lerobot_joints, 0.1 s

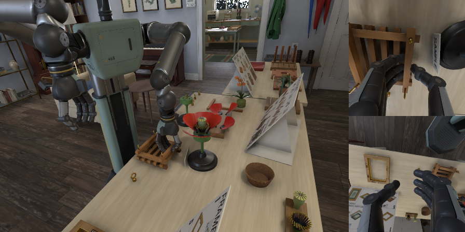R joints 139 48 -135 99 -80 29 5, 524 -368 322, 1 0 -100, -59 81 0, 30, tips 0 -25 145, 23 23 147, 0 23 147, -23 23 147. L joints 96 -8 -125 68 -58 21 9, 548 -61 62, -4 -1 -100, 94 34 -5, 10, tips 0 16 145, 23 -12 147, 0 -12 146, -23 -12 147. Torso joints 745. Base. Camera 1126 -487 607, -68 55 -48, 66 75 -7
{"right_j1.pos": 138.7, "right_j2.pos": 48.3, "right_j3.pos": -135.0, "right_j4.pos": 98.9, "right_j5.pos": -79.8, "right_j6.pos": 28.5, "right_j7.pos": 4.6, "right_grip.pos": 23, "right_thumb_x.pos": 0.0, "right_thumb_y.pos": -24.8, "right_thumb_z.pos": 144.7, "right_index_x.pos": 23.0, "right_index_y.pos": 23.4, "right_index_z.pos": 146.9, "right_middle_x.pos": 0.0, "right_middle_y.pos": 22.5, "right_middle_z.pos": 146.6, "right_ring_x.pos": -23.0, "right_ring_y.pos": 23.0, "right_ring_z.pos": 146.5, "left_j1.pos": 96.2, "left_j2.pos": -8.2, "left_j3.pos": -124.6, "left_j4.pos": 67.6, "left_j5.pos": -58.3, "left_j6.pos": 21.0, "left_j7.pos": 9.3, "left_grip.pos": 8, "left_thumb_x.pos": 0.0, "left_thumb_y.pos": 15.6, "left_thumb_z.pos": 144.5, "left_index_x.pos": 23.0, "left_index_y.pos": -11.6, "left_index_z.pos": 146.8, "left_middle_x.pos": 0.0, "left_middle_y.pos": -11.9, "left_middle_z.pos": 146.3, "left_ring_x.pos": -23.0, "left_ring_y.pos": -11.9, "left_ring_z.pos": 146.7, "t1.pos": 745.3, "forward.pos": 0.0, "left.pos": 0.0, "turn_left.pos": 0.0}

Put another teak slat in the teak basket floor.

{"right_j1.pos": 138.6, "right_j2.pos": 48.2, "right_j3.pos": -135.1, "right_j4.pos": 98.8, "right_j5.pos": -79.7, "right_j6.pos": 28.6, "right_j7.pos": 4.6, "right_grip.pos": 24, "right_thumb_x.pos": 0.0, "right_thumb_y.pos": -24.6, "right_thumb_z.pos": 144.7, "right_index_x.pos": 23.0, "right_index_y.pos": 23.0, "right_index_z.pos": 146.5, "right_middle_x.pos": 0.0, "right_middle_y.pos": 22.6, "right_middle_z.pos": 146.7, "right_ring_x.pos": -23.0, "right_ring_y.pos": 23.1, "right_ring_z.pos": 146.4, "left_j1.pos": 96.1, "left_j2.pos": -8.2, "left_j3.pos": -124.7, "left_j4.pos": 67.2, "left_j5.pos": -58.3, "left_j6.pos": 21.2, "left_j7.pos": 9.1, "left_grip.pos": 0, "left_thumb_x.pos": 0.0, "left_thumb_y.pos": 8.1, "left_thumb_z.pos": 141.5, "left_index_x.pos": 23.0, "left_index_y.pos": -7.1, "left_index_z.pos": 145.3, "left_middle_x.pos": 0.0, "left_middle_y.pos": -7.9, "left_middle_z.pos": 144.8, "left_ring_x.pos": -23.0, "left_ring_y.pos": -7.4, "left_ring_z.pos": 145.2, "t1.pos": 745.1, "forward.pos": 0.0, "left.pos": 0.1, "turn_left.pos": 0.0}
